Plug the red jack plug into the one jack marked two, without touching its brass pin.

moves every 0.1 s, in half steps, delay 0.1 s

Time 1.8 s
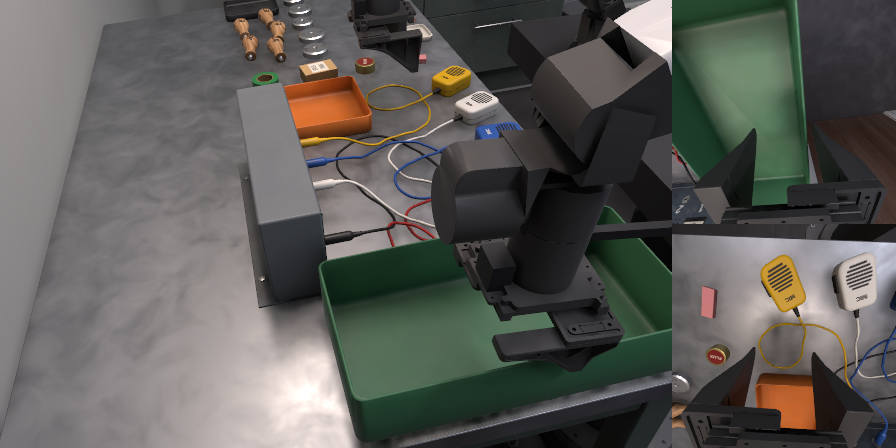C541 R525614486499600500514500401075 L547614338501600500514500401075

hold
L499494502
L498482508500500500494
L493470521
L488462539497500498488
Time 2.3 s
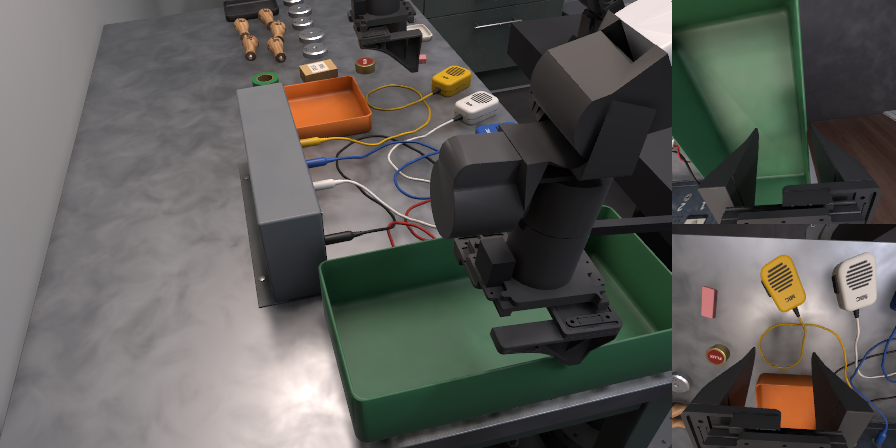C541 R525614486499600500514500401075 L546612339501600500514500401069

L482464561494500499500
L476474585491498500485
L473486599489498499500
L472494608487498499487
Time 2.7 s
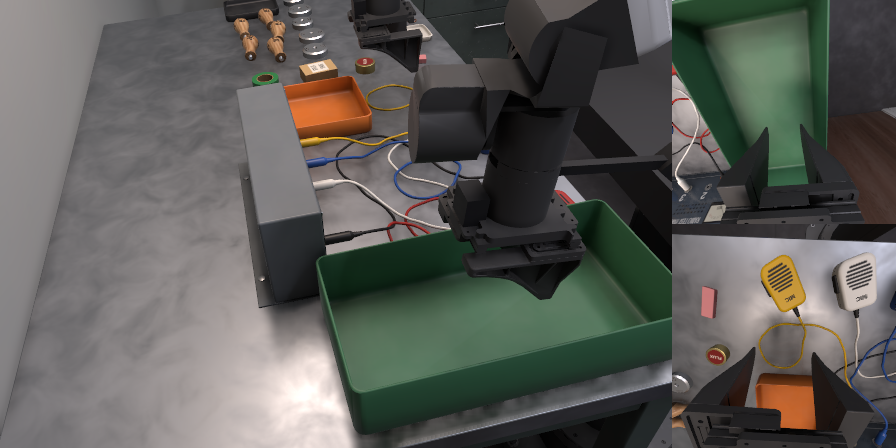C541 R525614486499600500514500401075 L543607348501600496514496401042

L470500612486498501500
L469506613486498504494
L469518606487498507500
L473534595487498507500
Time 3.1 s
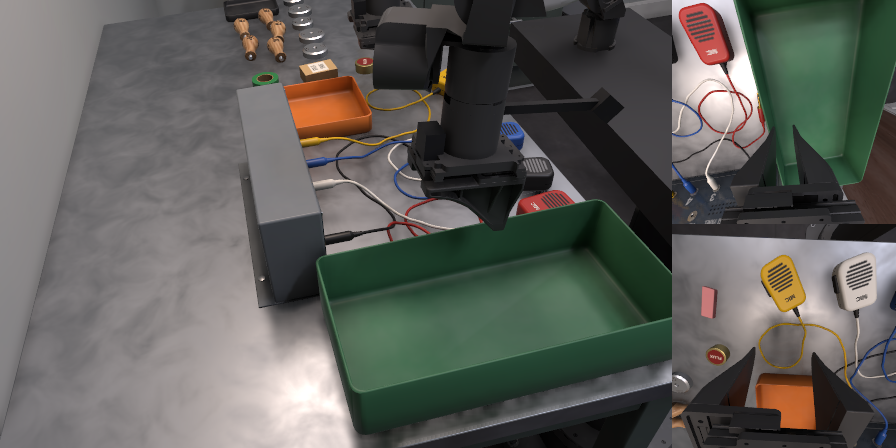C541 R525614486499600500514500401075 L536606371500599487515487402023

L474552572485498506500
L477568546485498503500
L481568522488498500500
L488554505491500500500
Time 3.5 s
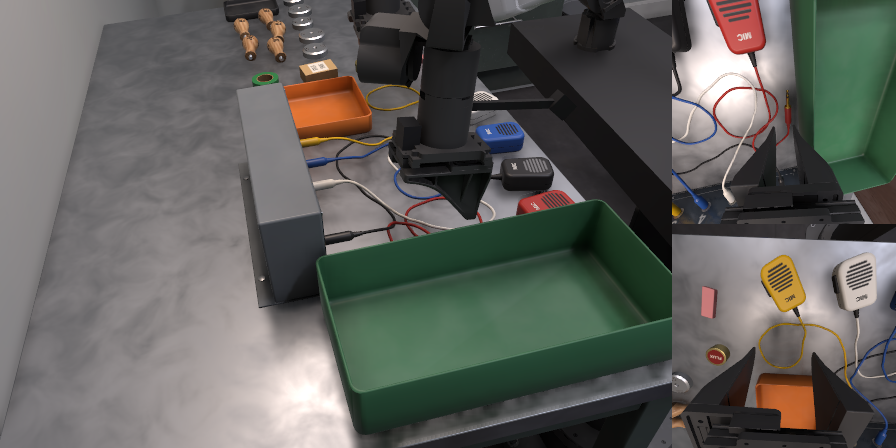C541 R525614486499600500514500401075 L532614382498598479516480403023

L490534497
L493520496
hold
hold
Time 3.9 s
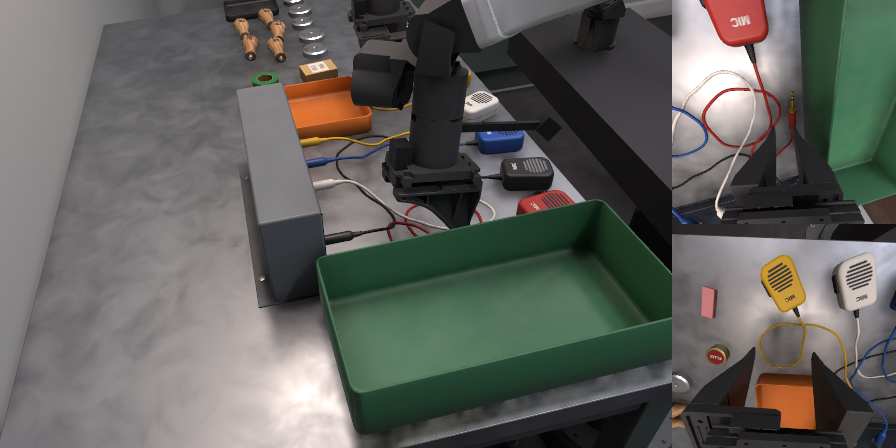C541 R525614486499600500514500401075 L530622383498597476516476404023

hold
L496512491489504499500
L494522483482510499500
L493530476478512499500
L494534478482510499500
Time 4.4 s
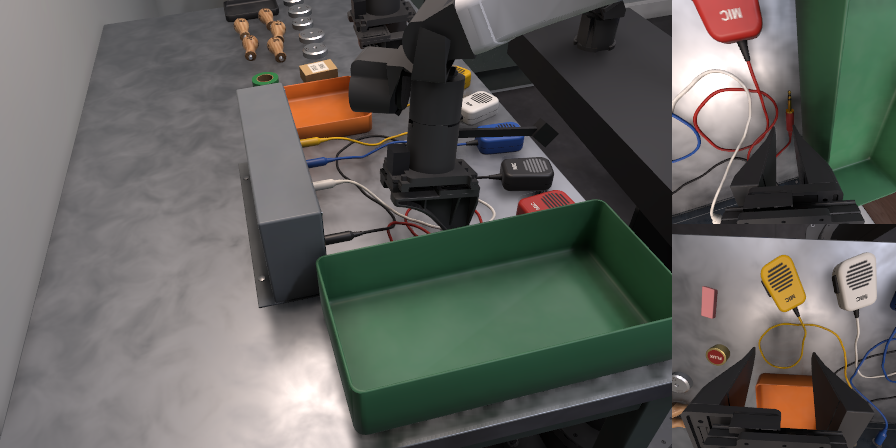C541 R525614486499600500514500401075 L530624381498596471514471405023

L496532482488506500500
L498524487
L498516495498502499500
hold
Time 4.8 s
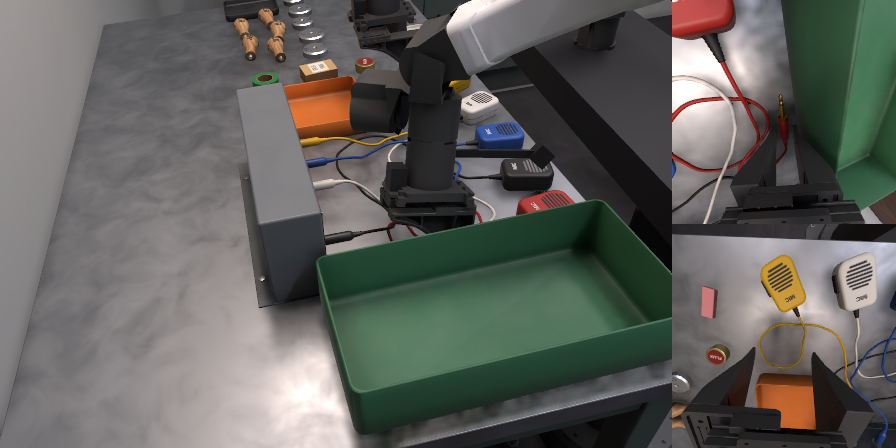C541 R525614486499600500514500401075 L529629378496593463510464407023

L501510498498500499477
hold
hold
hold
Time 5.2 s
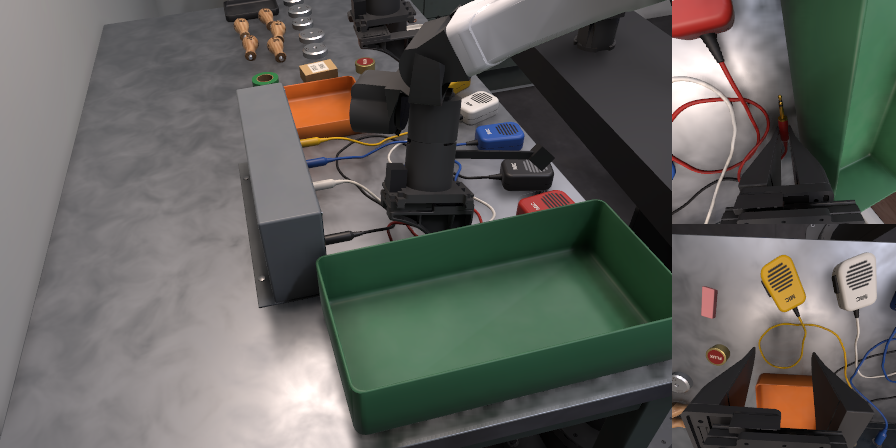C541 R525614486499600500514500401075 L529629378496593463509463407011

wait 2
L501496503498502499500
L500486509499508497500
L496480516504528489500
L493478526508552482500
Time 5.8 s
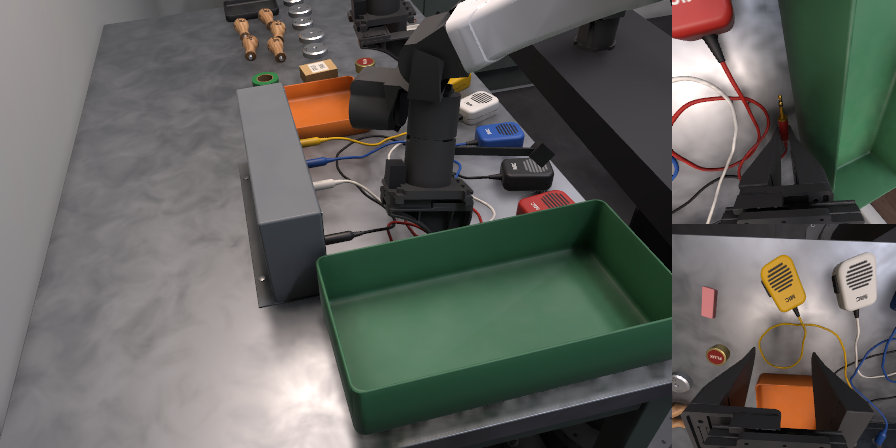C541 R525614486499600500514500401075 L529628379496593463505463407011

L488480530514574476500
L488488530515590469500
L484494525516598470500
L485498519516600472500
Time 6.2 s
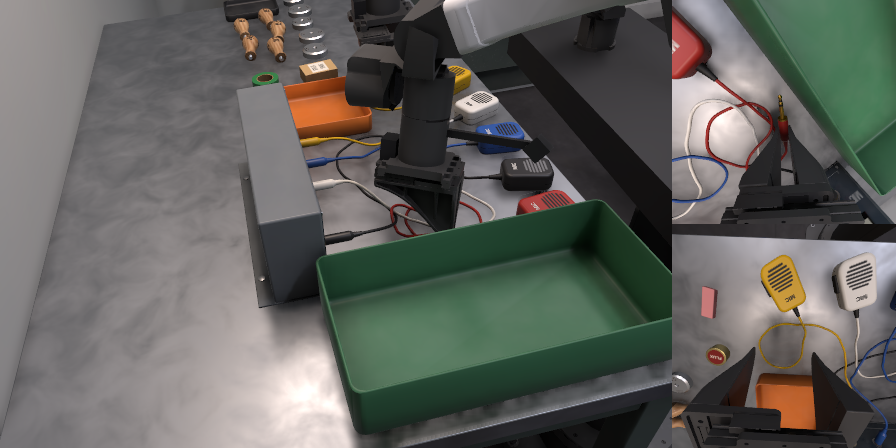C541 R525614486499600500514500401075 L527624384496596473456474414011

L482500515517602473500
L483500511518602476500
L482502508519602478500
L484504505520602481500
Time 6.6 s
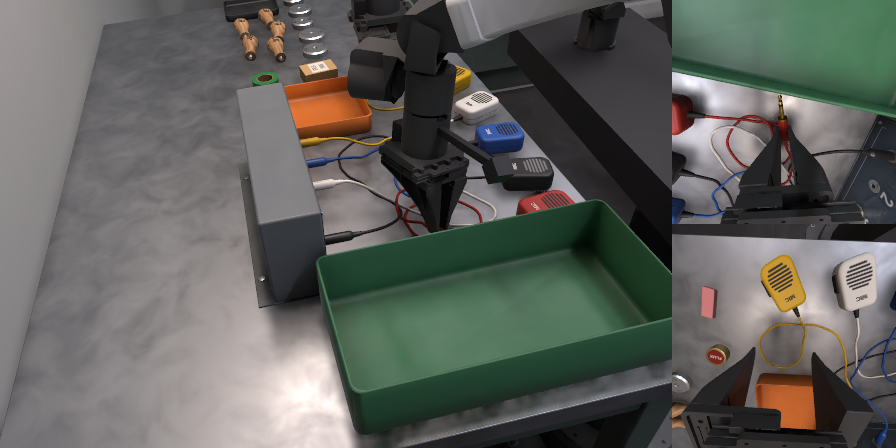C541 R525614486499600500514500401075 L524624386499599485409493459011

L485506503520604484500
L487510499521604487500
L489518496521604491500
L490522492522600494500
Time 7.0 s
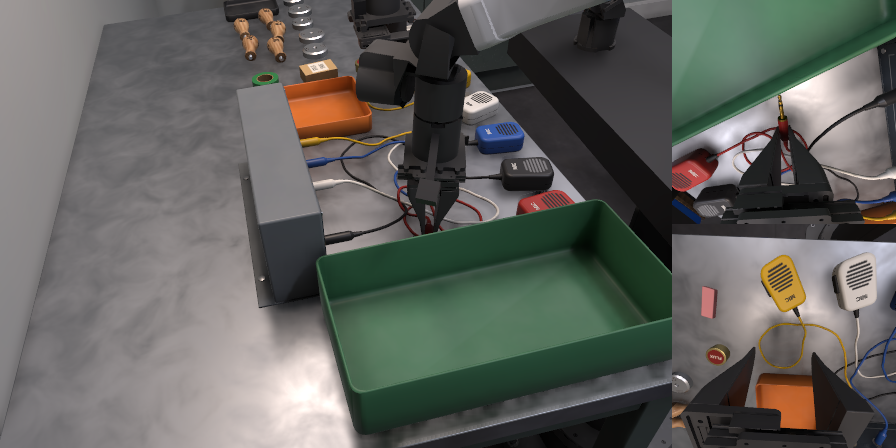C541 R525614486499600500514500401075 L521626386503600497403504524011

L495526493518580496500
L497524496515558497500
L500522496508532498500
L505518498504514497511
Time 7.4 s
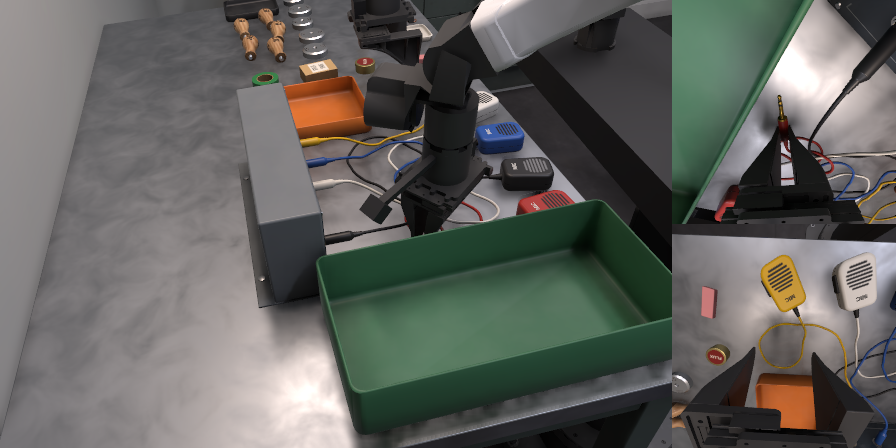C541 R525614486499600500514500401075 L518630385504600506425499566011

hold
hold
hold
hold
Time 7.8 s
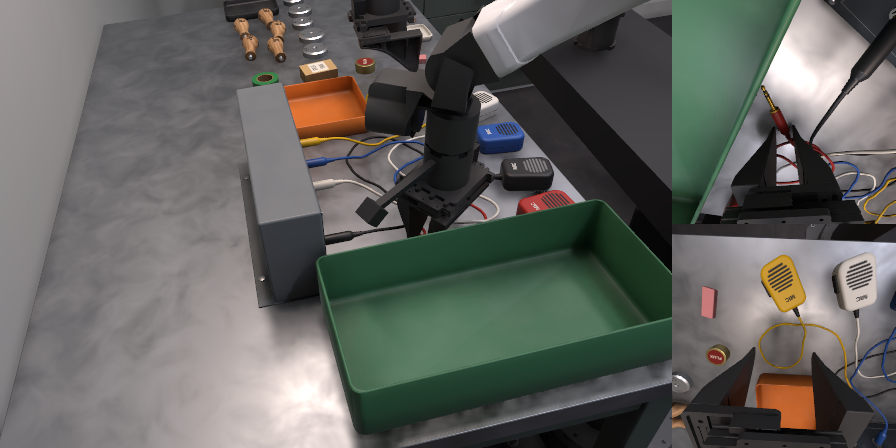C541 R525614486499600500514500401075 L519631385505600507427499569022

hold
L504498500
L505488498499494497500
L505478498496480500500
L504470497492460502500
L503470499486432508500
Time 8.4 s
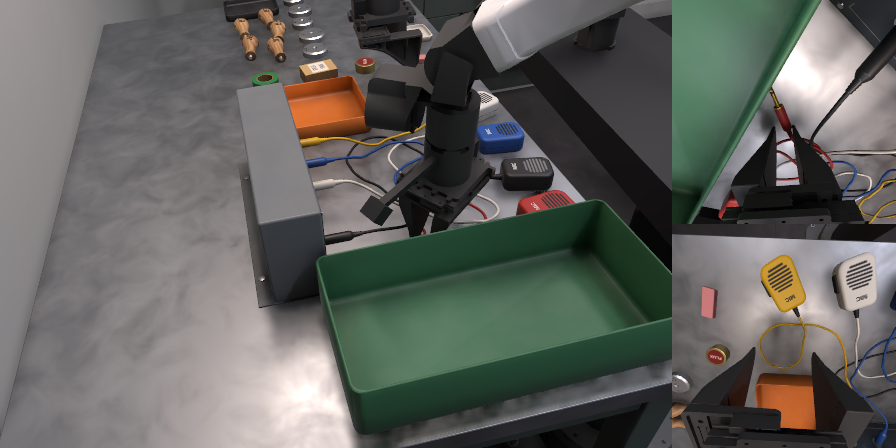C541 R525614486499600500514500401075 L520630385506600506424500565022

L506476501481412510500
L509484500480398512500
L512488500479392513503
L512488500480392519500
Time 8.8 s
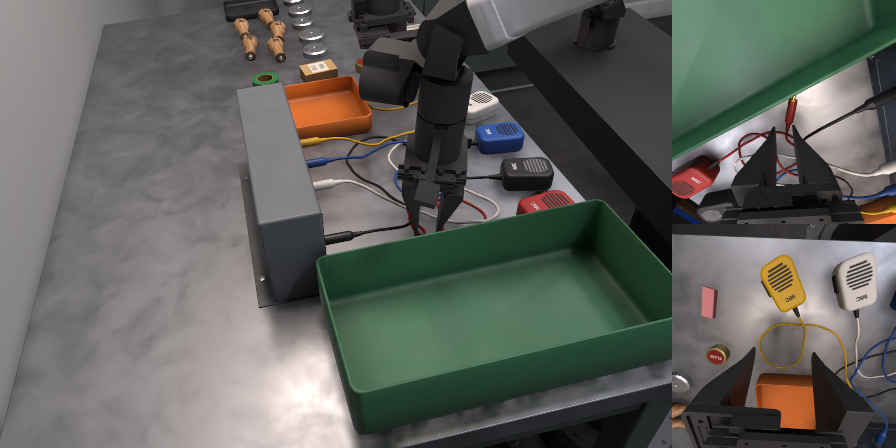C541 R525614486499600500514500401075 L521625384499600494401499510024

L511488501482392524500
L511490501484392528500
L510490503487392532500
L510492503488394534500
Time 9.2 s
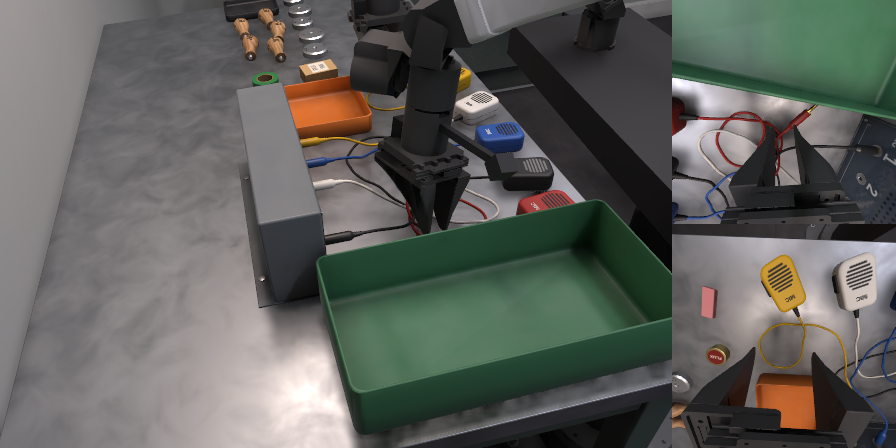C541 R525614486499600500514500401075 L523623384493598482414485452025

L510494503489394540500
L505498503491394545500
L499500502493396549500
L491500500498398554500
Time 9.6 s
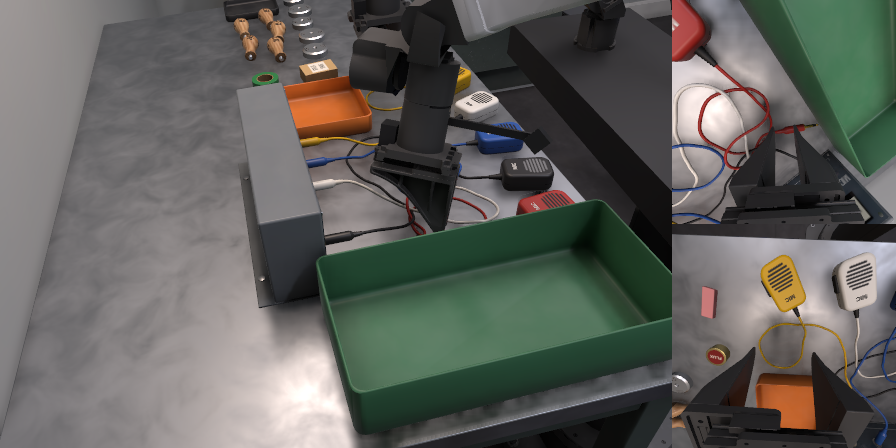C541 R525614486499600500514500401075 L524622385487594468469465412025

L487498499500402557500
L482498499503404561500
L481498497504406564500
L481498497505412562500
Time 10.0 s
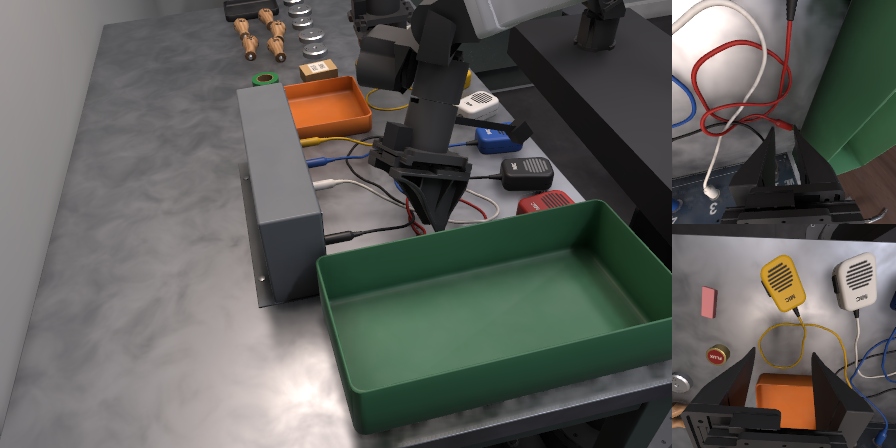C541 R525614486499600500514500401075 L522622385478586455548469418025

L484498496505420557500
L489496496504440546500
L493496496503458531500
L497498498500478516500
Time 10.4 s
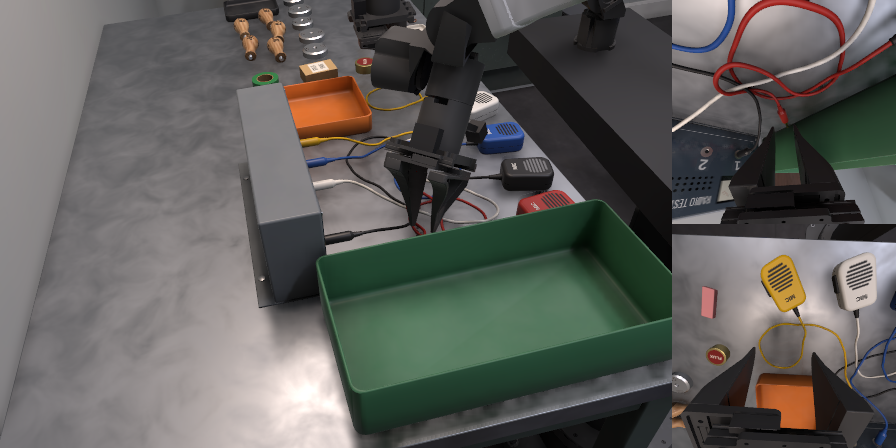C541 R525614486499600500514500401075 L519622384473580446585493447025

L500498500500488509500
hold
hold
hold
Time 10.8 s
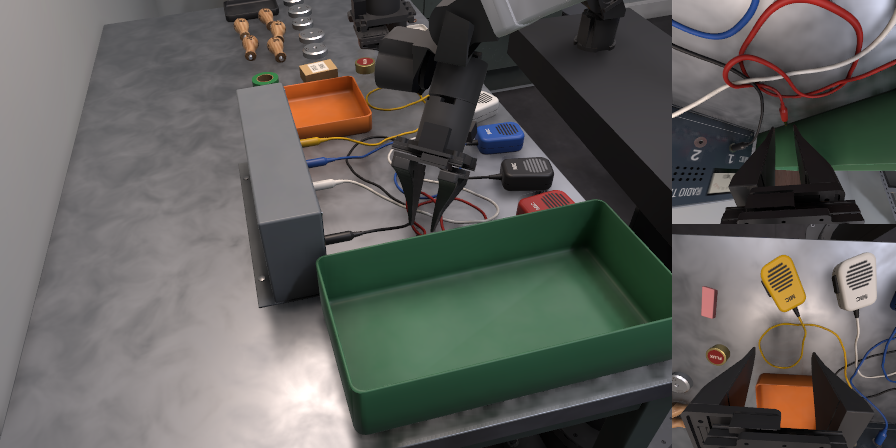C541 R525614486499600500514500401075 L519621384473578443590500456025

L497510494
L492522489
L491536488
L491544483
L493538484
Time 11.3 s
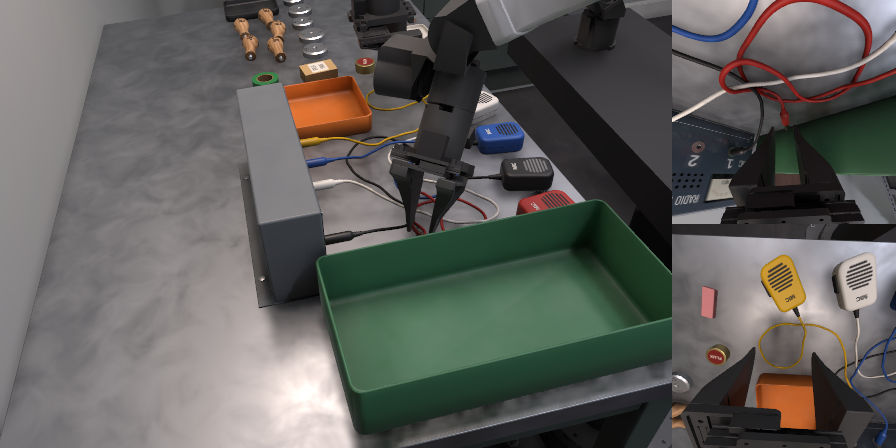C541 R525614486499600500514500401075 L518625383473578443590500457025

L494526490
L497514494
L499508497500498500500
hold
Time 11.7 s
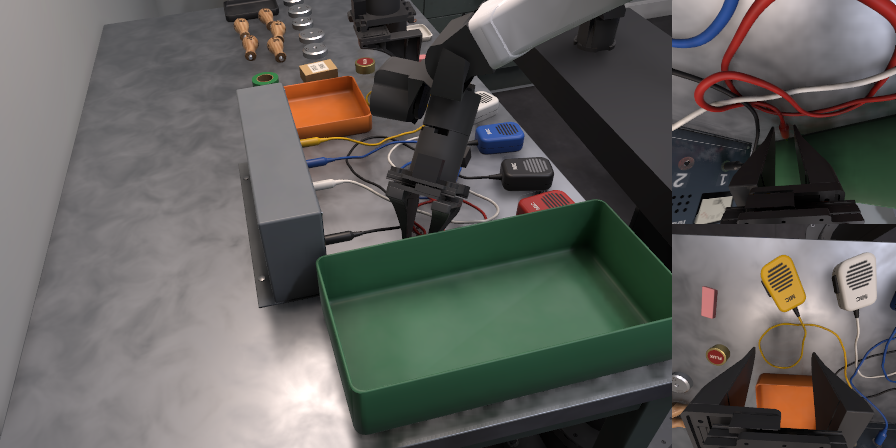C541 R525614486499600500514500401075 L517630381473578443590500457025

L499504497500500500475
hold
hold
hold
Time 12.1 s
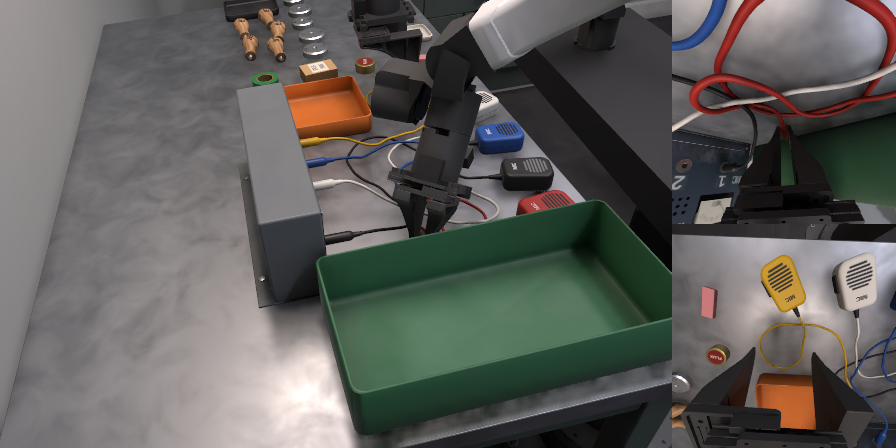C541 R525614486499600500514500401075 L518630381473578443590499456011

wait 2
L495494504
L498482508
L499462513501504503500
L502446517503512499500
L502438522505528496500
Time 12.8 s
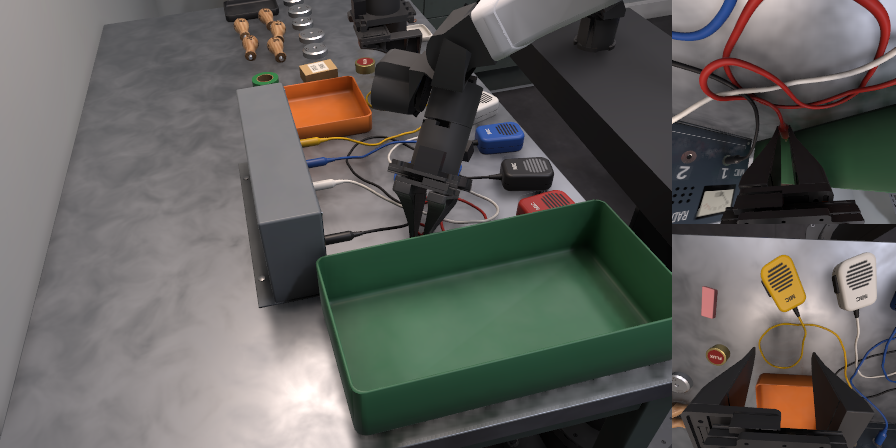C541 R525614486499600500514500401075 L518627382473578443590500456011

L501440523505544491500
L492452530506558490500
L481466538503564490500
L472484542501568494500
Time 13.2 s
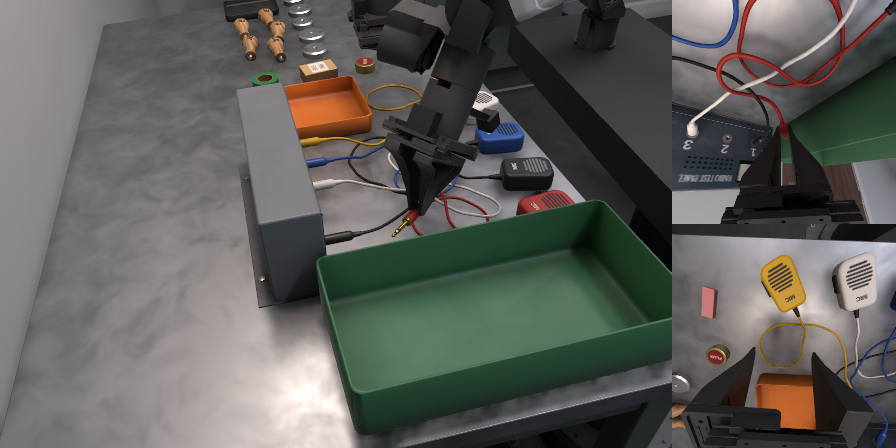C541 R525614486499600500514500401075 L517616387462581456573497432011

L465500542497568496500
L459516537497566501500
L456526530495560504500
L457532520495548504500
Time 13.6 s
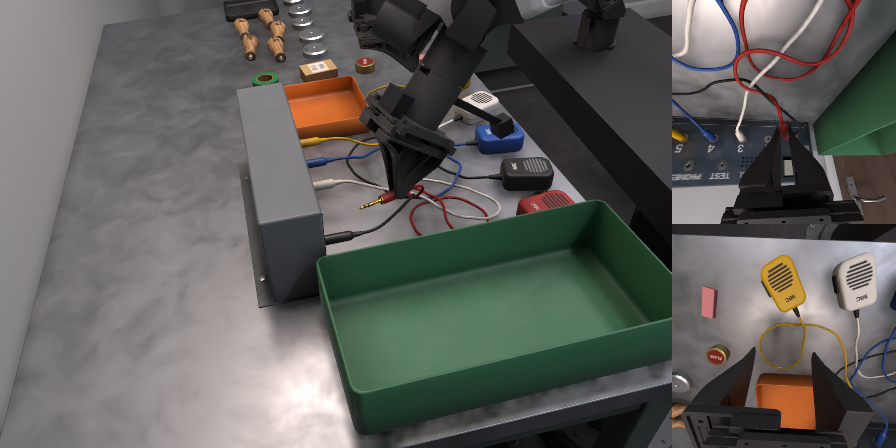C541 R525614486499600500514500401075 L510617394448582474538495408011

L457528511496534503500
L464518503499518502500
L474508502
L484502500
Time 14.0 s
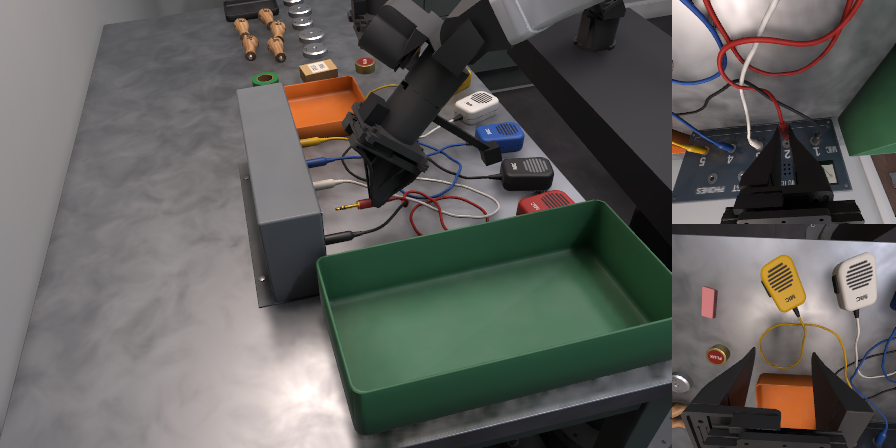C541 R525614486499600500514500401075 L504621395443580483520493402011

L490500501
L495500502
hold
hold
L493500501501498498500
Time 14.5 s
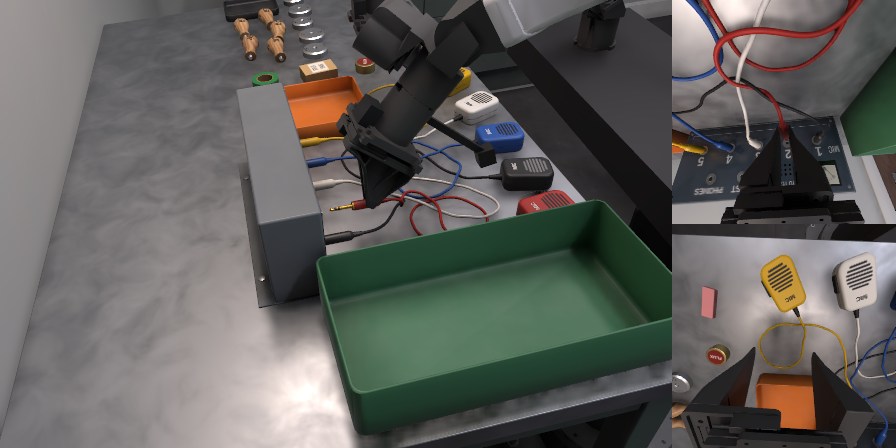C541 R525614486499600500514500401075 L502621395443580483520493402011

L488498498
L485498498501498498500
L483498497
L482500499
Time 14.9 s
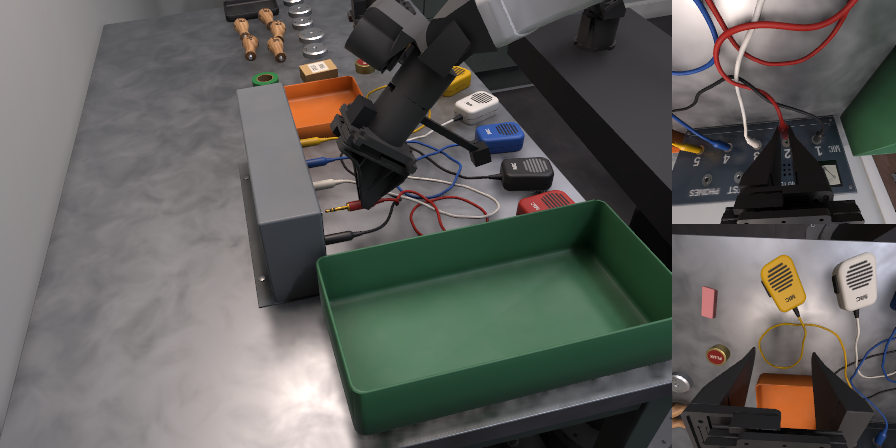C541 R525614486499600500514500401075 L501621395444581482520493402011

L480500498502500501500
L479500497501500503500
L475496495502498505500
L466494495501498507500
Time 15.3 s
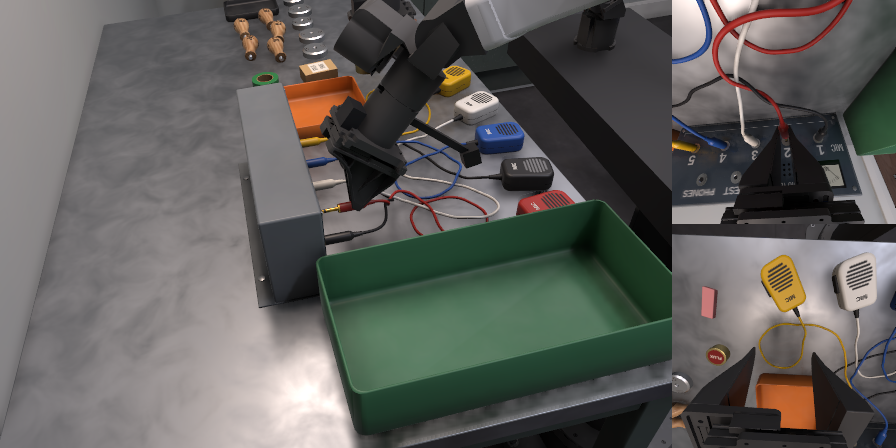C541 R525614486499600500514500401075 L497621394444581483521493402011

L460492494501498510500
L466490495
hold
hold
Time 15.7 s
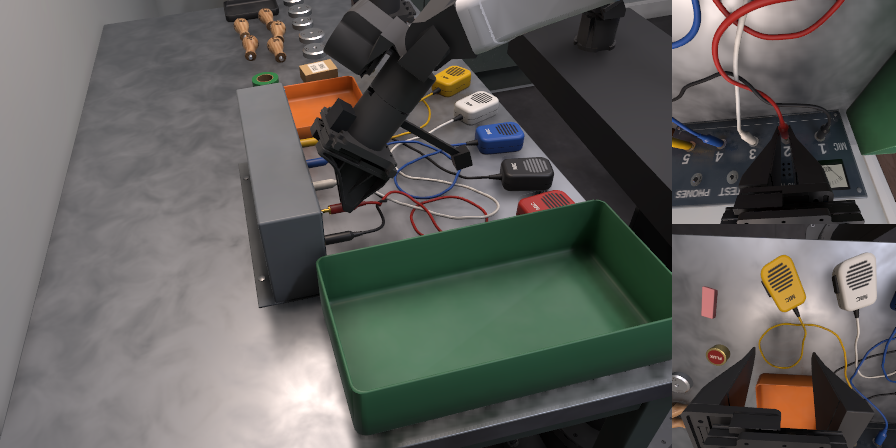C541 R525614486499600500514500401075 L494621394444581483521494402011

L451476493502494522500
L425462491503490531500
L401444489504488543500
L385424484504484555500
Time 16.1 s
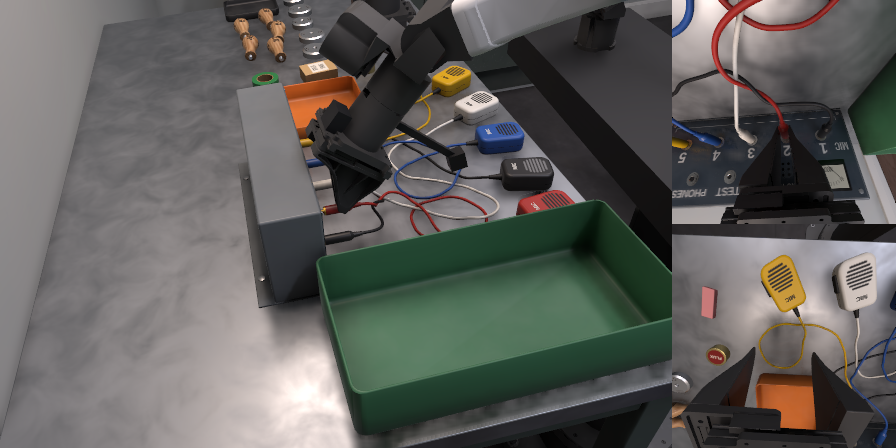C541 R525614486499600500514500401075 L492621393443580483522495403011

L363406479506480567500
L344386476507476577500
L343378475508476580500
L349376476
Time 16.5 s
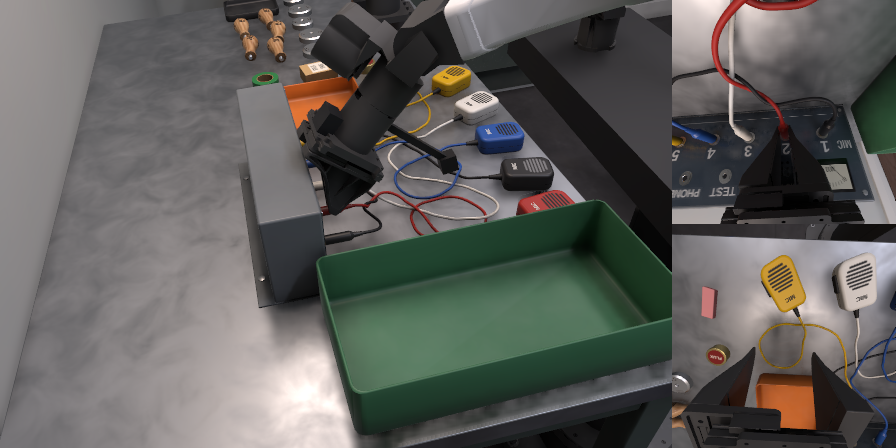C541 R525614486499600500514500401075 L488621392441579483523496403011

L370398483506482567500
L396422490501486556500
L423446494500490541500
L450468500499494527500
L477486501498498512500
L501502503496500500500
L506504501497500498500
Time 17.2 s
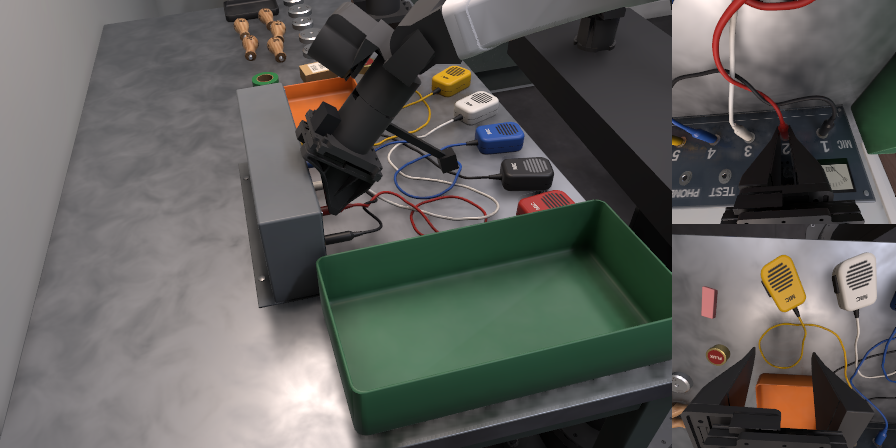C541 R525614486499600500514500401075 L489621393443581484521496402011

hold
hold
L502504497498500499519
hold
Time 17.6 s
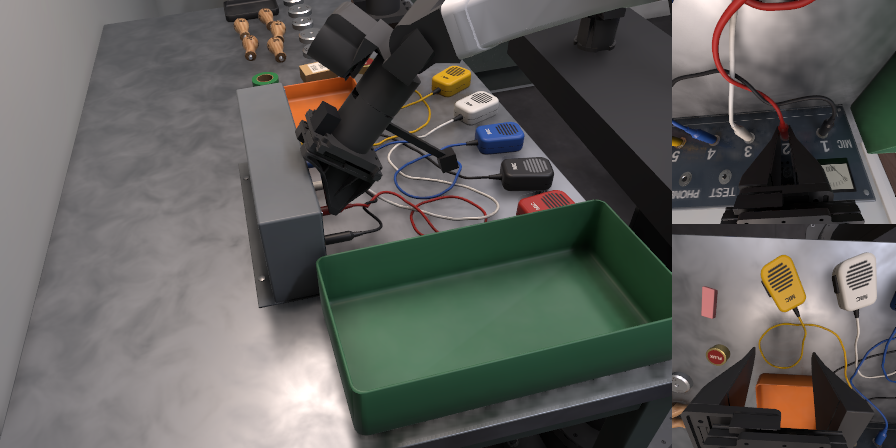C541 R525614486499600500514500401075 L490621393444581484521495402011

hold
hold
L503500499
L507492499
L515480502
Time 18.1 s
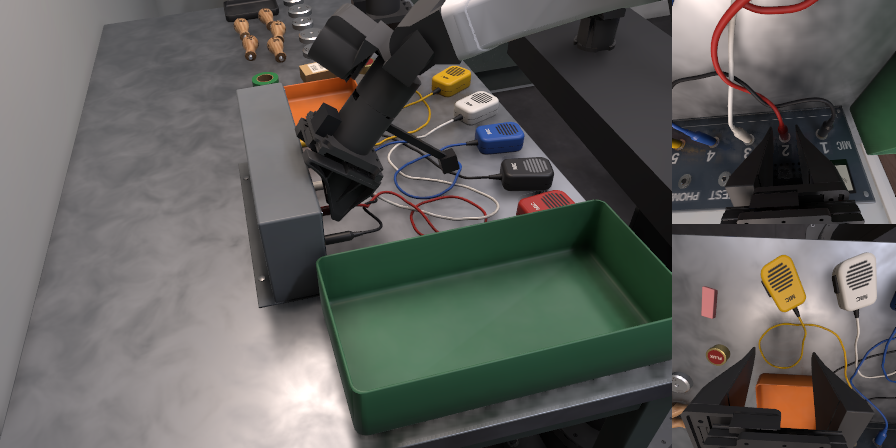C541 R525614486499600500514500401075 L490621393444581484521495402030

L527458508
L539442512
L545432514
L548434513
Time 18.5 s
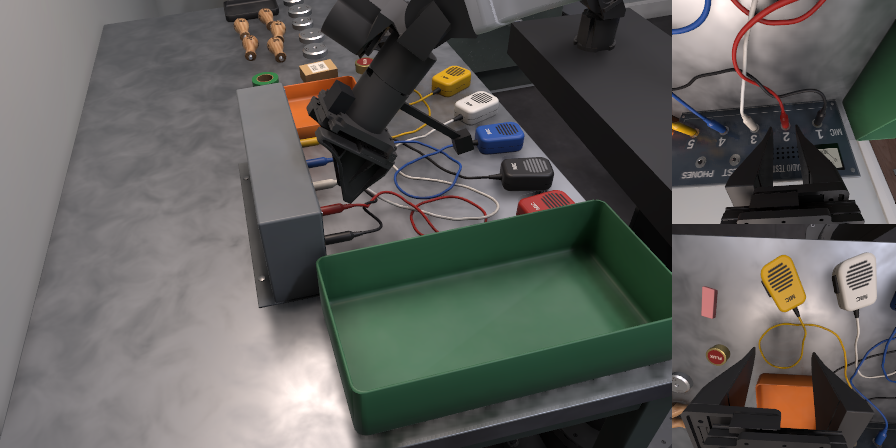C541 R525614486499600500514500401075 L495613395444581484520494402030

L542444512
L530462508
L519478503
hold
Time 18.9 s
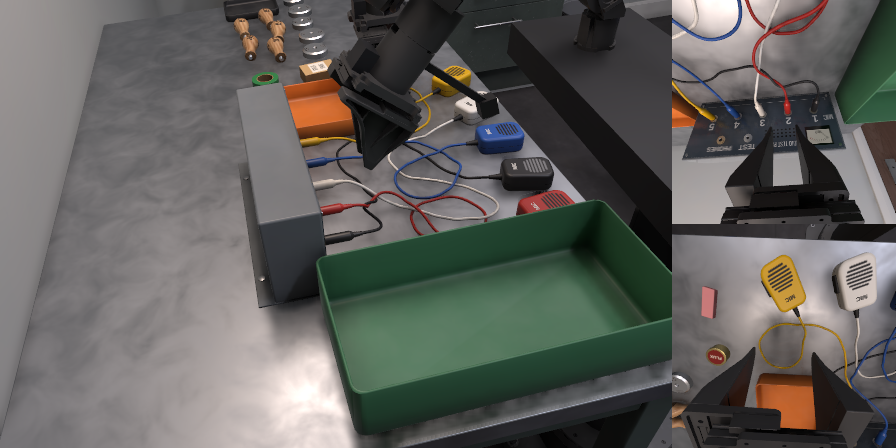C541 R525614486499600500514500401075 L502604397444581484520494402030

hold
hold
hold
hold
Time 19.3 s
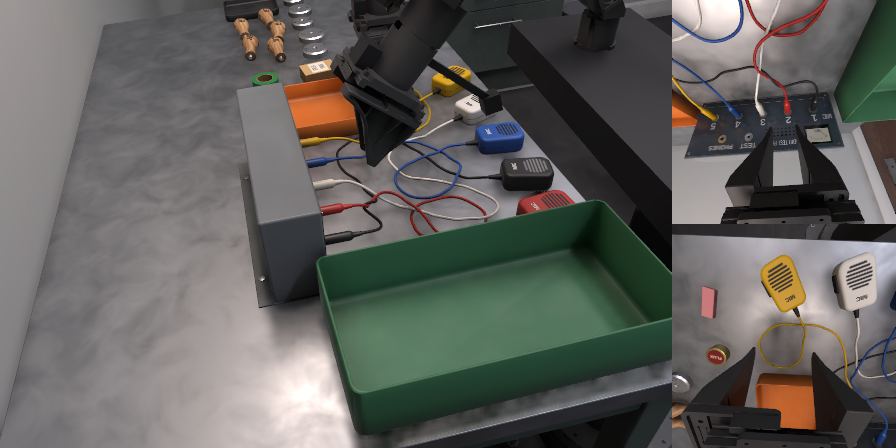C541 R525614486499600500514500401075 L503604397444581484520494402030

hold
hold
hold
hold
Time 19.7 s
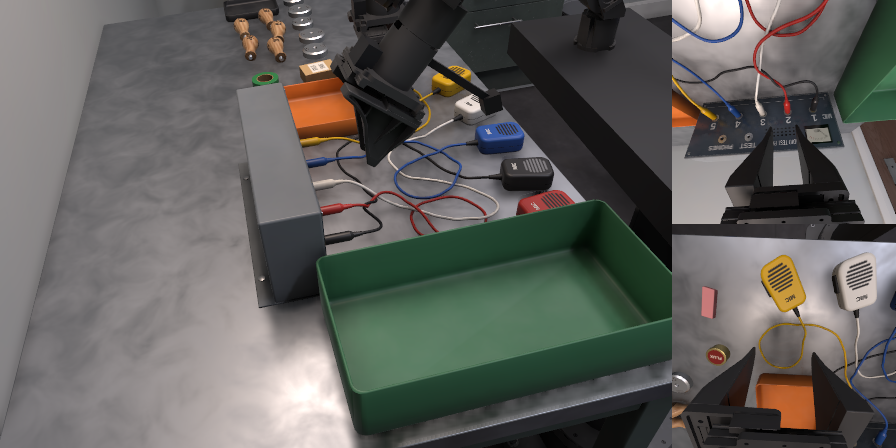C541 R525614486499600500514500401075 L503604397444581484520494402030

done
